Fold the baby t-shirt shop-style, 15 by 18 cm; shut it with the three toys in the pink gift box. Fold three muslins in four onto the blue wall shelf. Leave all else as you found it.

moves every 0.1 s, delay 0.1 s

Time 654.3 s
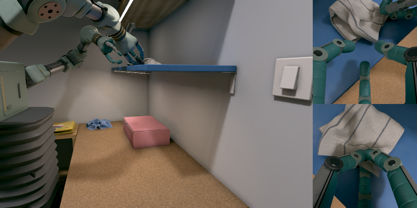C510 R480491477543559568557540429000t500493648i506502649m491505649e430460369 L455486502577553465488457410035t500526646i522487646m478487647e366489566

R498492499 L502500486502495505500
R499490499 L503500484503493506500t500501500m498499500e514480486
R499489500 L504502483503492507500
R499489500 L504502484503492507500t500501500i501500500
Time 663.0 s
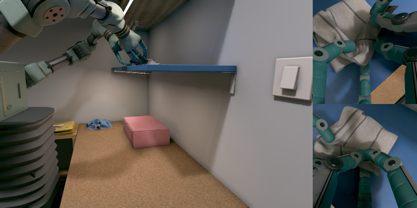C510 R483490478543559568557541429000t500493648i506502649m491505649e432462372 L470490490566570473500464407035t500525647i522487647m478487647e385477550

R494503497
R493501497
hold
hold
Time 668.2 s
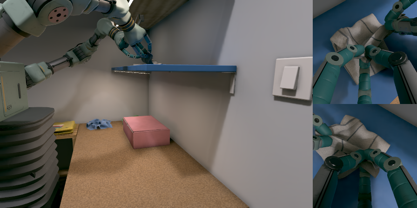C510 R489482479544560567555541427000t500493648i506502649m491505649e431460378 L479482497576559471497459409002t500509648i507496648m492495648e385480552

R510491505506502496500 L513489507499498495500
R511493504505502496500 L514490506499498495500
R512495503504502497500 L515492505498498495500
R513496503504501497500 L516493505499499495500
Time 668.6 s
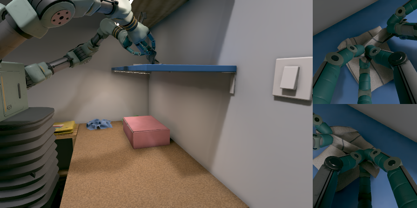C510 R494479482549553569556542429000t500493648i506502649m491505649e432461380 L485478501580553472497458410002t500509648i507496648m492495648e387481551

R513496503504501497500 L515494505499499496500
R511497503 L514495504499499497500
R508497501502501498500 L511496503499499497500
R505498500 L508497501
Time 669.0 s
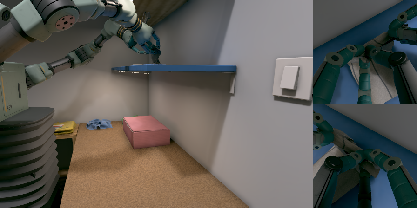C510 R499478484551549571556544429000t500493648i506502649m491505649e433463382 L491476503583549472496456410002t500509648i507496648m492495648e389482550

R503498499 L504497500
R500499498501500500500
R499499498
hold
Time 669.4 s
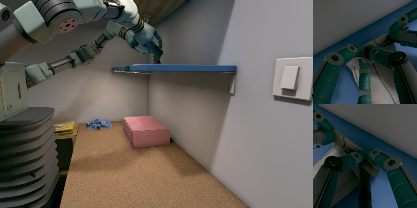C510 R501478484552547571556544430000t500493648i506502649m491505649e434464382 L493475504584547472495456410002t500509648i507496648m492495648e390483549

hold
hold
R494498496500500499500 L495498497500500499500
R490497493501500499500 L490497494499500498500
R484496489502500498500 L484496491499500497500
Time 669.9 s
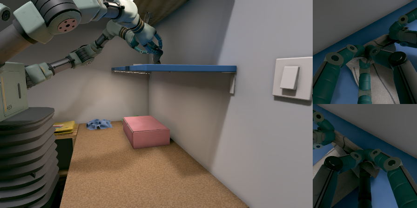C510 R500478484552547571556544430000t500493648i506502649m491505649e434464382 L493475503584547472495456410002t500509648i507496648m492495648e390483549

R480496487503500498500 L480496488499500497500
R478497485503500498500 L479496486499500497500
R478498485 L479496486
R478499486502500499500 L480497487500500498500
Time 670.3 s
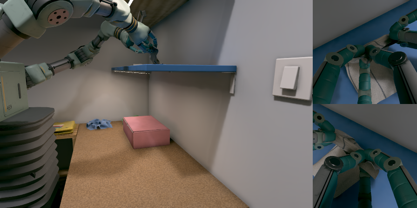C510 R494476480553543573557545431000t500493648i506502649m491505649e432461374 L487475500586543472493455411002t500509648i507496648m492495648e386483552

R479499487e491492483 L481497488500500498500
R481499489501500499500 L484498490
R485499491 L487498492500500499500
R491499494
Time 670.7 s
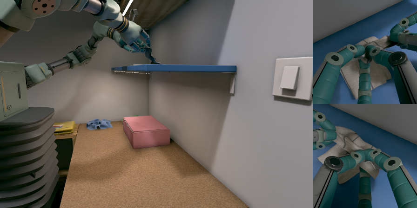C510 R487476476554541574558546432000t500493648i506502649m491505649e428457367 L480474495587541472492455411002t500509648i507496648m492495648e384483554

L497499498
L499499499
hold
hold
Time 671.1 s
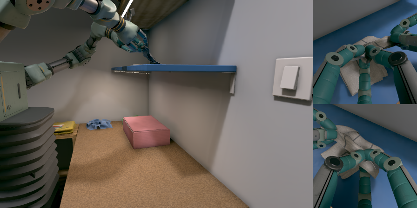C510 R485476475554541574558546432000t500493648i506502649m491505649e427457365 L478474494587541472492455411002t500509648i507496648m492495648e383483554

hold
B497500500
B489498500
B477496500
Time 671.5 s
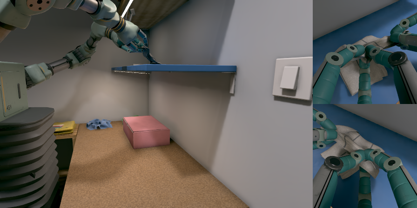C510 R484477475554541574558546432000t500493648i506502649m491505649e426457365 L478474494587541471492455411002t500509648i507496648m492495648e383483554

B465495500
L492494496500500499500 B455494500
B446492500
B440491500
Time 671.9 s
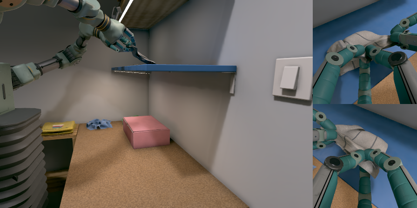C510 R469476468554541574558545432000t500493648i506502649m491505649e413456360 L462474488587541471492454411002t500509648i507496648m492495648e369483549

B437491500
B436491500
B437491500
B441492500
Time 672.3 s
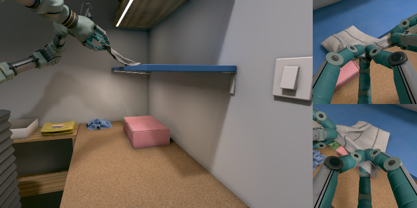C510 R443476458554541574558545432000t500493648i506502649m491505649e388456350 L436474478587541471492454411002t500509648i507496648m492495648e344483539

B447493500
B455494500
B465495500
B476496500
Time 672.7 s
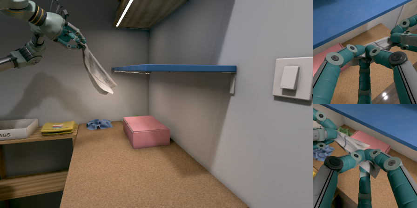C510 R421476450554540574558545432000t500493648i506502649m491505649e366457342 L415473470587541471492454411002t500509648i507496648m492495648e323483531

B488498500
hold
hold
hold
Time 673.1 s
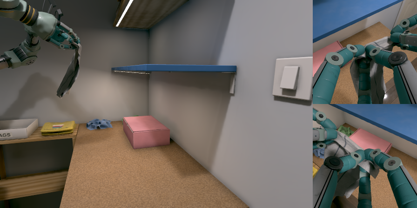C510 R418477448554541574558546432000t500493648i506502649m491505649e361457340 L412474468587541471492454411002t500509648i507496648m492495648e317483528

hold
hold
hold
hold
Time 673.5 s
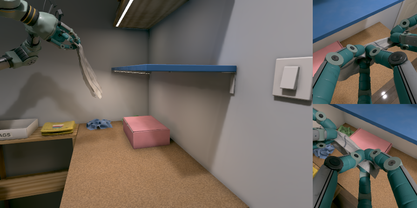C510 R418476448554541574558545432000t500493648i506502649m491505649e360456339 L411474468587541471492454411002t500509648i507496648m492495648e316483528

hold
hold
hold
hold
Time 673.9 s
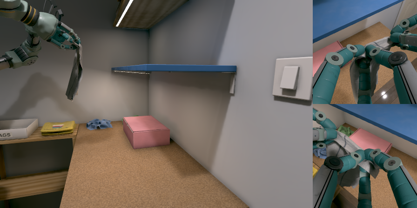C510 R418477449554541574558546432000t500493648i506502649m491505649e360457339 L412474468587541471492454411002t500509648i507496648m492495648e316483528

hold
hold
R499499499
hold
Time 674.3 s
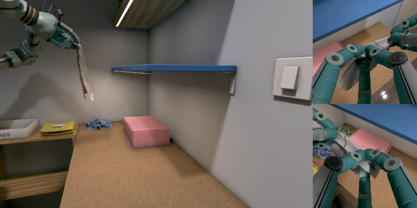C510 R418476448554541574558545432000t500493648i506502649m491505649e360457339 L412474468587541471492454411002t500509648i507496648m492495648e316483528

L499499499
hold
hold
hold
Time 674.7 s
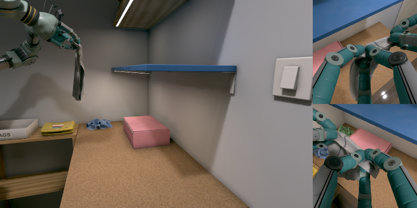C510 R418476449554541574558545432000t500493648i506502649m491505649e360457339 L412474468587541471492454411002t500509648i507496648m492495648e316483528

hold
hold
hold
hold
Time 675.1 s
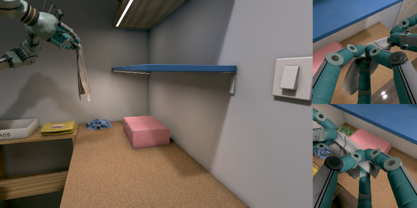C510 R418476449554541574558545432000t500493648i506502649m491505649e360457339 L412474468587541471492454411002t500509648i507496648m492495648e316483528

hold
hold
hold
hold
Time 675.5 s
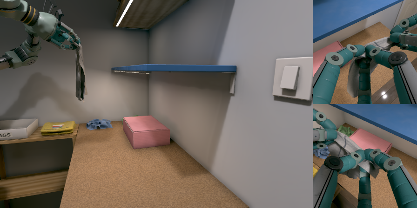C510 R418476449554541574558545432000t500493648i506502649m491505649e360457339 L412474468587541471492454411002t500509648i507496648m492495648e316483528

hold
hold
hold
hold
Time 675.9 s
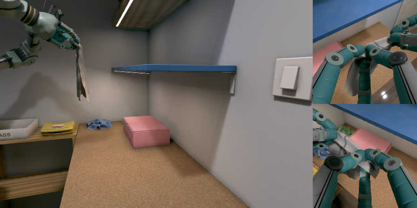C510 R418476449554541574558545432000t500493648i506502649m491505649e360457339 L412474468587541471492454411002t500509648i507496648m492495648e316483528

hold
hold
hold
hold
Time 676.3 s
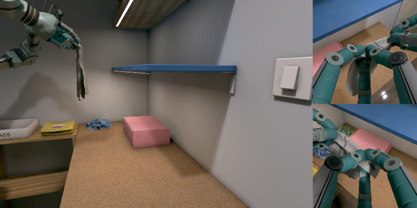C510 R418476449554541574558545432000t500493648i506502649m491505649e360457339 L412474468587541471492454411002t500509648i507496648m492495648e316483528

hold
hold
hold
hold
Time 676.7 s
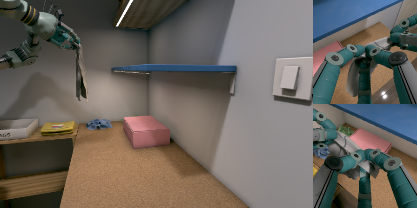C510 R418476449554541574558545432000t500493648i506502649m491505649e360457339 L412474468587541471492454411002t500509648i507496648m492495648e316483528

hold
hold
hold
B503500500
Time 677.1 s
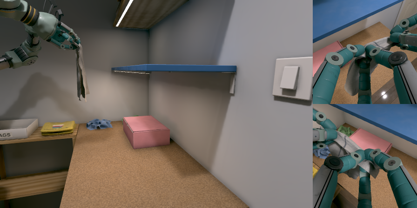C510 R418476449554541574558545432000t500493648i506502649m491505649e360457339 L412474468587541471492454411002t500509648i507496648m492495648e316483528

B510501500
B518502500
B526503500
B534504500
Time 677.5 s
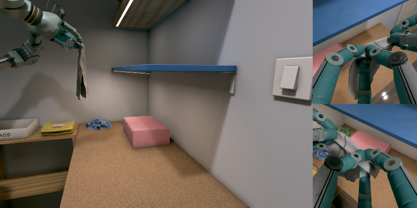C510 R422476450554540574558545432000t500493648i506502649m491505649e364457341 L416473469587541471492455411002t500509648i507496648m492495648e320483529

B540505500
B545506500
B548506499
B551506499
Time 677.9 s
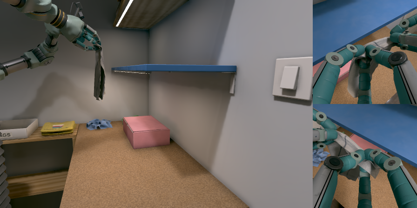C510 R440477457554541574558546432000t500493648i506502649m491505649e380457347 L434474476587541471492454411002t500508648i507496648m492495648e336483535

B552506500
B551506500
B549506500
B547506500
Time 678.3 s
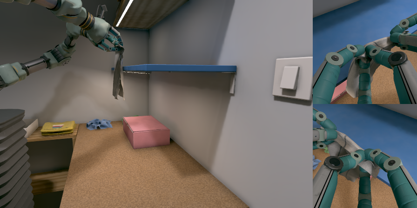C510 R464477465554541573558546432000t500493648i506502649m491505649e405457356 L458474485587541471492454411002t500509648i507496648m492495648e362483545

B543505500
B537504500
B530504500
B523503500
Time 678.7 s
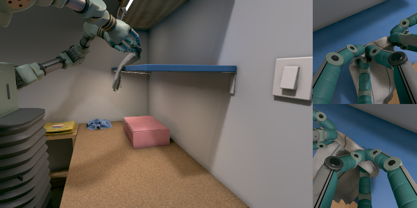C510 R478477470554541573558546432000t500493648i506502649m491505649e418456360 L472474490587541471492454411002t500509648i507496648m492495648e374483549

B515502500
B507501500
hold
hold
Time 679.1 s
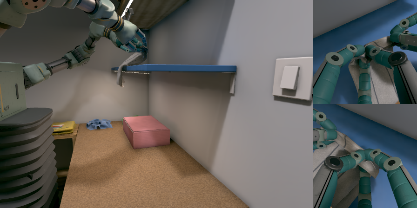C510 R483476472554541573558545432000t500493648i506502649m491505649e425456363 L477474492587541471492454411002t500509648i507496648m492495648e381483552

hold
hold
hold
hold
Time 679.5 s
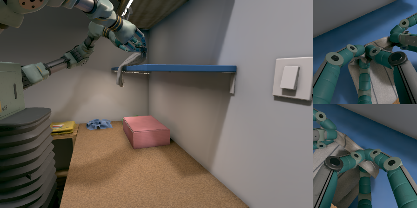C510 R483476472554541573558545432000t500493648i506502649m491505649e425457363 L476474492587541471492454411002t500509648i507496648m492495648e381483552

hold
hold
hold
hold
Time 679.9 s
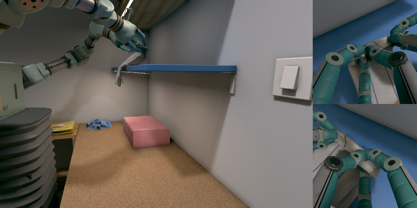C510 R483476472554541573558545432000t500493648i506502649m491505649e425457363 L477474492587541471492454411002t500509648i507496648m492495648e381483552

hold
hold
hold
hold
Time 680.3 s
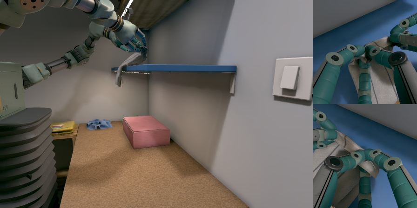C510 R483476472554541573558545432000t500493648i506502649m491505649e425457363 L477474492587541471492454411002t500509648i507496648m492495648e381483552

hold
hold
R499500499 L499500500
R501501500 L501502501
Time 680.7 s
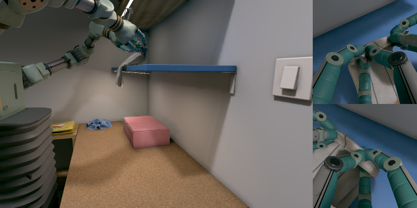C510 R483476472554541573558545432000t500493648i506502649m491505649e425457363 L477474492587541471492454411002t500509648i507496648m492495648e381483552

R503504502501500499500 L503505502500499499500
R505505503 L505508504
R507507504502501499500 L507511505499499498500
R508508505502501499500 L508511507499499498500
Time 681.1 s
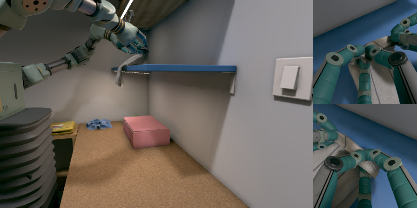C510 R485478473555540574558546433000t500493648i506502649m491505649e426458364 L478477493587540472492454411002t500509648i507496648m492495648e382485553

R509508506502501499500 L509510507499499498500
R510506507502501499500 L510508508500499498500
R511505507 L511507508500499498500
R512505507501501499500 L512506508500498498500
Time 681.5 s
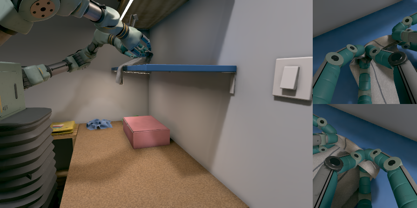C510 R489481476556537574557547433000t500493648i506502649m491505649e428460367 L483481496589537472492454412002t500509648i507496648m492495648e382489554

R513504508501501498500 L513506508499498498500
R513505508502502498500 L513505508
R514504508 L513505509500499498500
R514504508 L513503508500499498500
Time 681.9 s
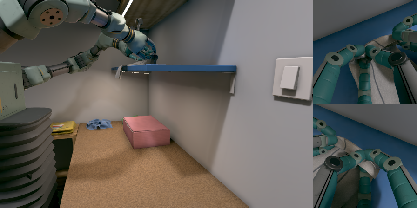C510 R495484480558535574557547433000t500493648i506502649m491505649e431463371 L488484500590535474493453412002t500509648i507496648m492495648e384492554

R514503508501501499500 L513503508500499498500
R514503508502501499500 L514503508
R514503508502501499500 L514503508500499498500
R514502508502501498500 L514502508
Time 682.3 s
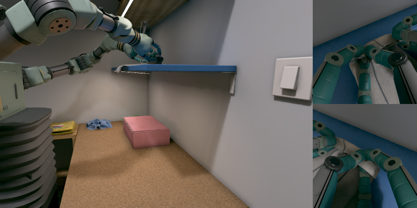C510 R501485484559533573557547433000t500493648i506502649m491505649e433466376 L494485503591534474493453412002t500509648i507496648m492495648e386494553

R514502507 L514502508499498498500
R514502507501501499500 L514501508
R514502507501501499500 L514501507499499498500
R514502507502501499500 L514501507500499498500
